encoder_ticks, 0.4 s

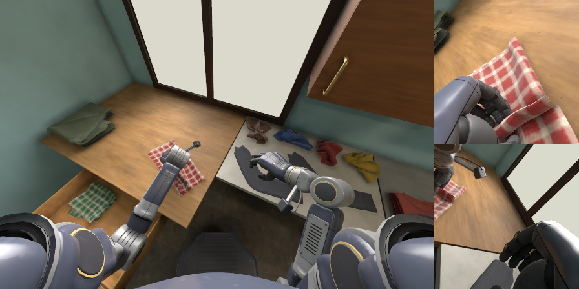R joints 12 -10 7 138 43 -86 -39, 361 -149 923, 28 19 -94, 77 54 34, 31, tips 15 24 124, 21 70 125, 4 70 125, -13 70 121, -28 72 109. L joints 37 17 -61 97 -20 -90 65, 478 205 774, 0 1 -100, -73 -68 -1, 22, tips 16 -30 122, 21 -65 124, 4 -70 124, -12 -70 122, -28 -72 109. Torso joints 553. Base. Head 0 52. Camera 106 -1 1407, 62 0 -79, 0 -100 0
2186,1931,2127,3614,2542,1068,1599,31,15,24,124,21,70,125,4,70,125,-13,70,121,-28,72,109,2469,2240,1356,3155,1826,1022,2784,22,16,-30,122,21,-65,124,4,-70,124,-12,-70,122,-28,-72,109,553,0,0,2048,2049,2639

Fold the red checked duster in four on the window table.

2186,1932,2127,3615,2542,1066,1600,32,15,23,125,21,70,125,4,70,125,-13,70,121,-28,72,109,2471,2235,1352,3150,1820,1029,2787,6,16,-36,121,21,-57,123,4,-62,124,-12,-60,122,-28,-63,109,553,0,0,2048,2049,2639
